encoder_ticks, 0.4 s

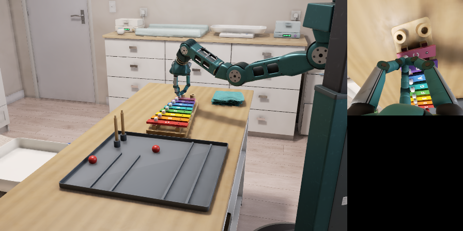R joints -43 63 53 -16 -79 -156, 562 412 862, 2 2 -100, -95 -30 -2, 0, tips 0 -6 153, 6 4 151, -6 4 153. Torso joints 492. Base. Camera -1037 800 1366, 91 -20 -35, -22 -98 0
1557,2764,2656,1863,1153,269,0,0,-6,153,6,4,151,-6,4,153,492,0,0,2048

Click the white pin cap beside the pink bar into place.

1559,2780,2615,1863,1173,274,0,0,2,149,0,1,149,4,-2,148,490,0,0,2048
